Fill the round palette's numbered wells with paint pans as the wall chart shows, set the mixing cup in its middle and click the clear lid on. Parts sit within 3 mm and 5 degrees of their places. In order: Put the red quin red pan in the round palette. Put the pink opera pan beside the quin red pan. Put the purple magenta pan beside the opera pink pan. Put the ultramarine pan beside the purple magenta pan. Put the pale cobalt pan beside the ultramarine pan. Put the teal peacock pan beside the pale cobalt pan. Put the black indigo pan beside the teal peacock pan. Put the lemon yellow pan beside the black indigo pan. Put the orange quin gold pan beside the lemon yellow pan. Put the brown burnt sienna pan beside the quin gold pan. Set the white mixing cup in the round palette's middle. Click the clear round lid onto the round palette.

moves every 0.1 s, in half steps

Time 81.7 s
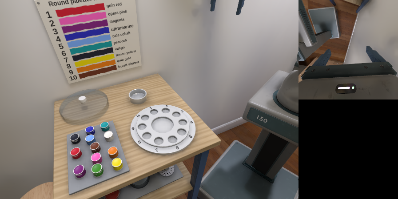C538 R579546464500600500432500573110e600465382

hold
R493500492
R480502477
R465506459
R451508441
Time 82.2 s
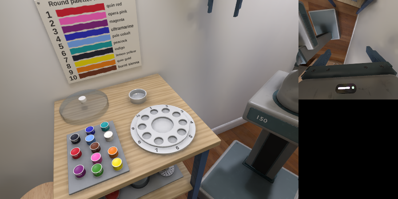C538 R574547458500600500432500573110e602464380

R442508427
R439508417
R439510413
R440512410
R444512407
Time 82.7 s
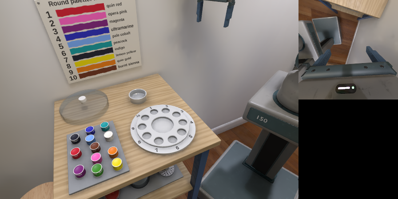C538 R557550435501600500432500573110e614462375

R449510403
R452510402
R457510403
R462512399
R466510398
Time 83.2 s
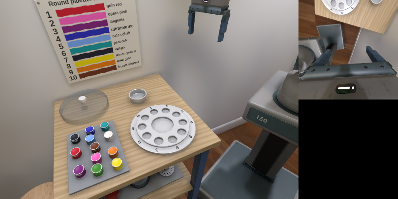C538 R545553408501600500432500573110e620462375

R471510396498500501500
R476512396
R483512394
R487510392
R494512392
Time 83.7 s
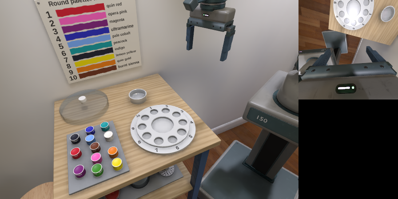C538 R540556379501600500432500573110e621462373

R498512393
R502510394
R508510392
R514512392
R519512394
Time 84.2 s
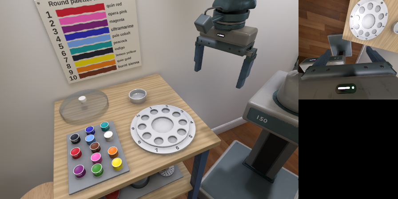C538 R542559350501600500432500573110e619462370

R524510395
R528510396
R530510401498500501500
R531508410
R526506428
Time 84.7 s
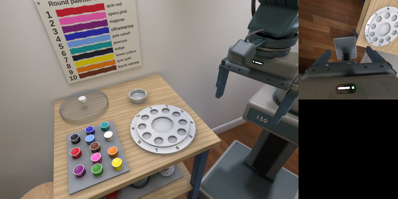C538 R550562324500600500432500573110e616462365

R521504449
R511502471
R505502490
hold
hold
hold
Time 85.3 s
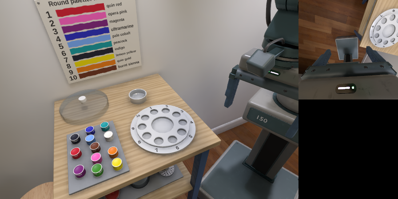C538 R552563318500600500432500573110e615462364

B500500496
B500500486
B500500472
R498500501 B500500457
B500500446
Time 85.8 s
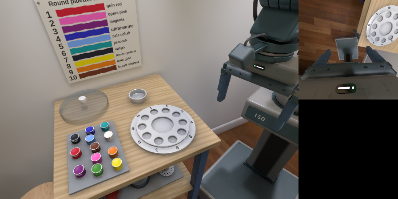C538 R548563325500600500437500578110e614462365

B500500437
R499498503500502500500 B500500431
B500500426
B500500424
B500500425
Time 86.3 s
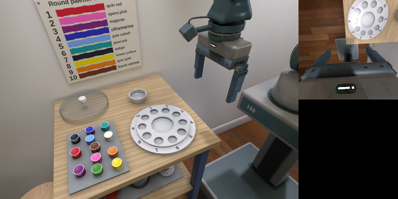C538 R536562349500600500460500592110e612462370

B500500428
B500500434
B500500443
B500500455
R501500497 B500500468
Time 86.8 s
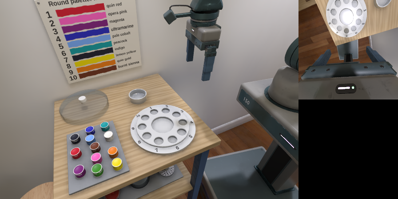C538 R532562372500600500483500598110e610462376

B500500481
B502500493
R499500498500498500500 B512500500
B527500502
B539500502
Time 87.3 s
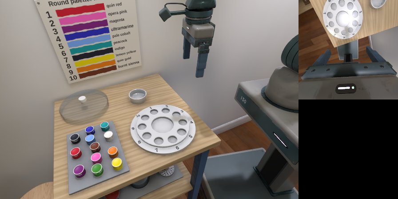C538 R527562374500600499485500599110e605462376

B540500501
B529500501
hold
hold
R502500499500500500460 B500500500
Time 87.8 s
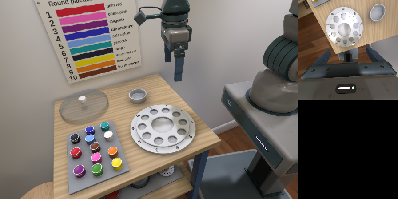C538 R515562372500600500485500599110e593462374

R485508494500500500460
R465518484500500500460
R447530475500500500468
R428540467
R415546461
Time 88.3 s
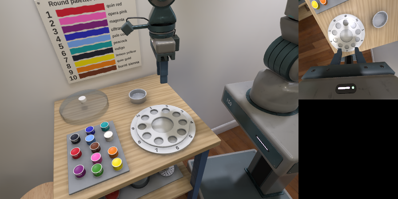C538 R504569367501600500485500599039e579464371

R415546461
R418546462
R416546463
R417546460
R417546460
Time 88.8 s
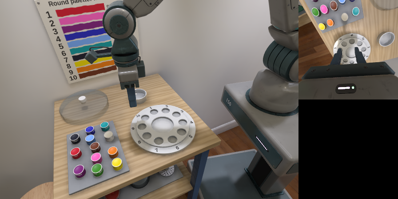C538 R481581357501600500485500599039e554475364

R418546462
R418546462
R418544462
R415544461
R415546461
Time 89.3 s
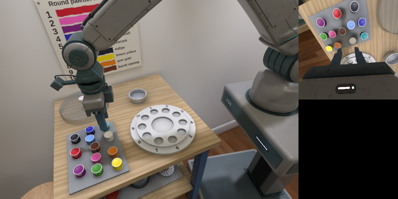C538 R458594347501600500485500599039e534492358

R418546462
R423542465
R430538468
R448528477
R465518484
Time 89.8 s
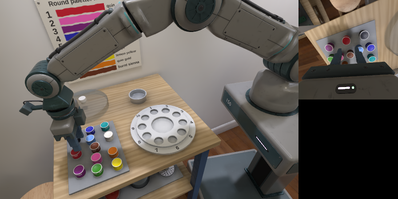C538 R439605338501600500485501599039e519513353

R483508493
hold
hold
hold
hold
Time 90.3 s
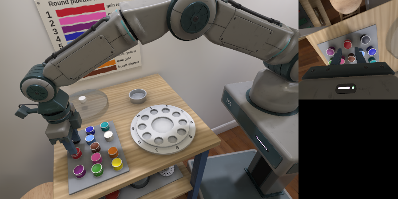C538 R437606337500600499485501599039e518516353

R495506497
R490512495
R490526495
R497536499
R500532500
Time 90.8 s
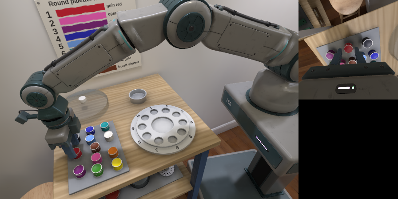C538 R435611336500600499485501599039e516521352

R500522500
R500512500
hold
hold
R500498500500500500487
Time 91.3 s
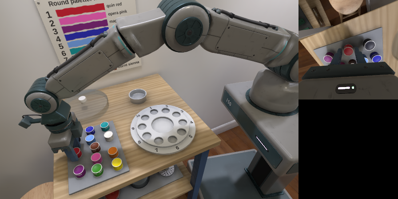C538 R435614336500600499485501599039e515522352

hold
R500500500
hold
R500500500500500500497
hold
R500500500500500500497
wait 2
R500474500
R503450503
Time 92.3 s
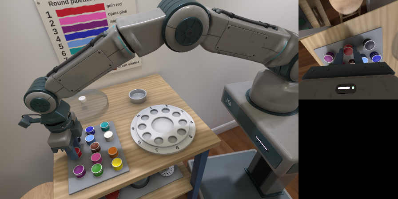C538 R435613336501600499485501599029e516521352

R517448513
R534464525
R554480543
R574492557
R587498566
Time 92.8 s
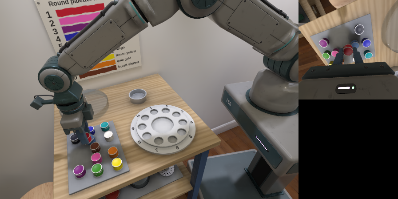C538 R446604345500600499485501599029e524504356

R589500565
R590500567
R590502567
R590500567
R590500567
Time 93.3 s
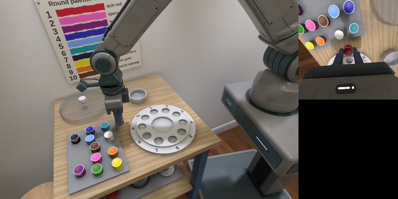C538 R471604363500600499485501599029e537487365

R590500567
R588502568
R584508563
R575514555
R556514542
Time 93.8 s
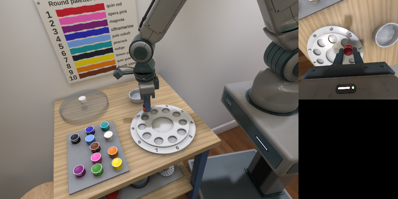C538 R494606380500600499485501599029e549478374

R537510528
R518506515
R506502504
R500500500
hold
R500502500
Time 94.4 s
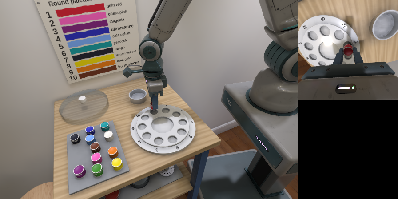C538 R499607383500600499485501599029e550477376

R499512498
R497522497
R497524497
R499520498
R500518500
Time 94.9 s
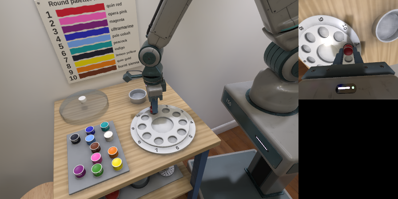C538 R499612383500600500485501599029e546479376

R500516500500500500511
R500510500
hold
hold
hold
hold
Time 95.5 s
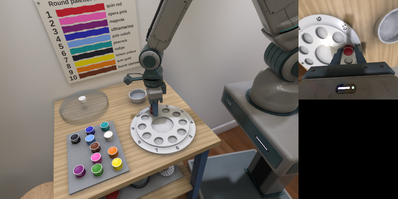C538 R499614383500600500485501599040e545480376

R500474500
R499452498
R492456488500510500500
R478478473500520500500
R459492455500526500500
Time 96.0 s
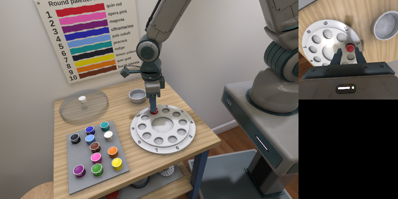C538 R496606380500600500492500600040e549477374

R446498438500526500500
R439500430500524500500
R435500427500524500500
R437500426500526500500
R437500426500526500500
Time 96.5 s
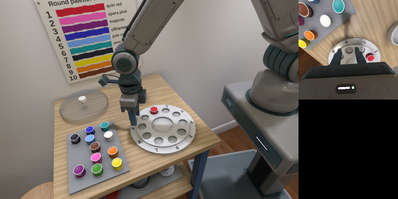C538 R480606362501600500517500599040e541484362

R436500429499526503500e472536448
R436500429499524503500
R437500426500524500500
R438500428500526500500
R441504431498526501500
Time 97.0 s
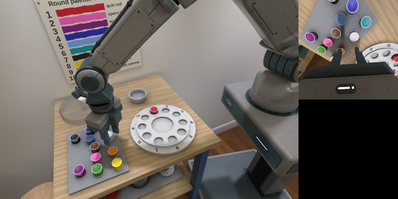C538 R463606342501600500540500592040e534495348

R448506439499524503500
R459508455501520502500
R473508469500514500500
R487506485
hold
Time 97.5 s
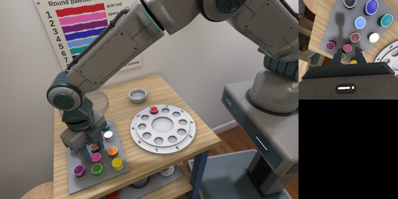C538 R453608331500600500554500584040e528504342

hold
hold
hold
R499512498
R499524496
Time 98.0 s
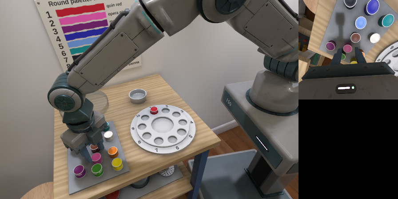C538 R453610331500600500553500585040e528505342

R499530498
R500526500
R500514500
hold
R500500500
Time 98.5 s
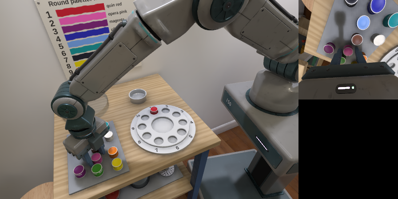C538 R453614331500600500553500585040e526508342

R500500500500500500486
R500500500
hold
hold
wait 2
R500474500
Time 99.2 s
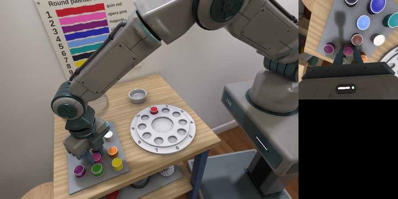C538 R453614331500600500553500585029e526508341

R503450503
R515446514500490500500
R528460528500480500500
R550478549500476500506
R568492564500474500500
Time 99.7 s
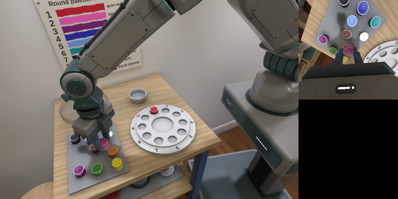C538 R461604338500600500541501591029e533497346

R577498573500474500500
R579500577500474500500
R580500576500474500500
R580500576501476497500
R580500575501476497500
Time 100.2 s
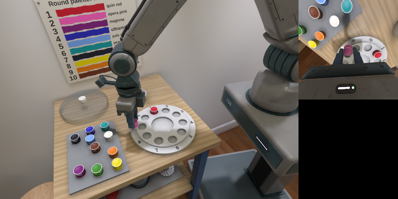C538 R483604359500600499518501598029e544482359

R580502575502474499500
R580500576500474500500
R578500575499476498500
R573508573501476497500
R568516564502476499500
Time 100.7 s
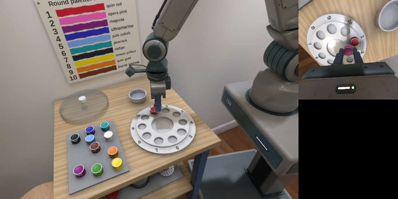C538 R504605379500600499494501600029e554474371

R552514548500480500500
R534510533500486500500
R516506516
R503502503502498499500
hold
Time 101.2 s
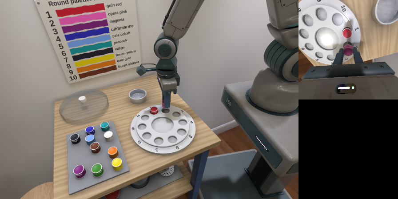C538 R510607384500600500485500599029e556473376

R500500500
R500502500
R499514498
R499526498
R499526498
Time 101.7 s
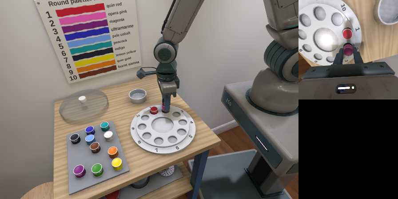C538 R510610384500600500485500599029e554474376

R500520500
R500516500
R500516500500500500511
hold
hold
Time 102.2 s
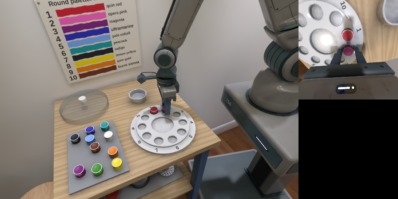C538 R510614384500600500485500599040e550477376

hold
R498500501
hold
R500500500
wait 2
R500474500
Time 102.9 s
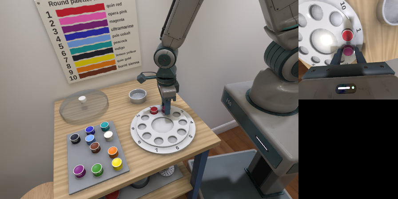C538 R510614384500600500485500599040e550477376

R499452498
R487458487
R472480472
R447492450
R432498434
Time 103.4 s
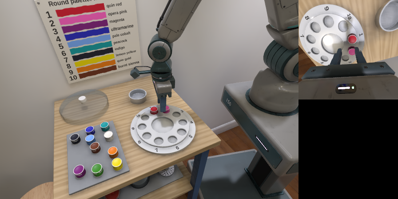C538 R504606378500600500485500599040e554474372

R422500425
R417500422498500501500
R419500422
R420500424
R419500422
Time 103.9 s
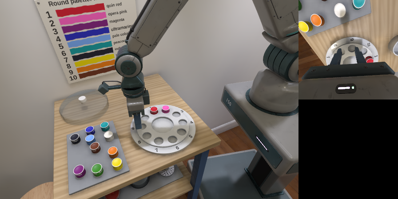C538 R482606358501600500485500599040e542483362

R419498422
R420498424
R420500424
R420500424
R420500424
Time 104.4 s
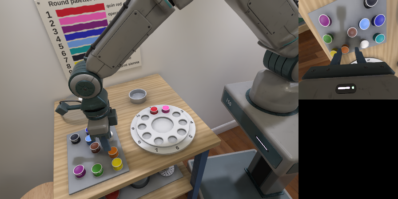C538 R460606337501600500485500599040e531497352

R423504429
R432508436
R447508450
R466508467
R482504485
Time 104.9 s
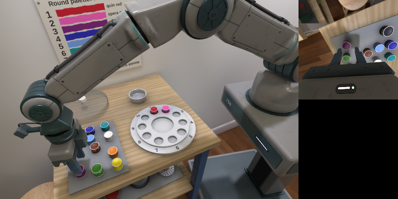C538 R444608322501600500485500599040e522514345

hold
hold
hold
R499514498
R497526497
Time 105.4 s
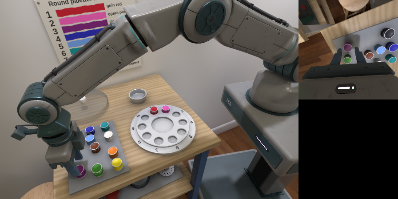C538 R443609321500600499485501599040e521515344

R497532497
R500526500
R501514502
hold
R500500500
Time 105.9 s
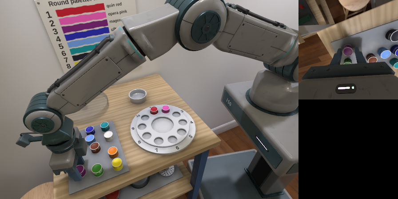C538 R443615321500600499485501599040e520518344

R500500500500500500486
hold
R500500500
hold
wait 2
R500474500
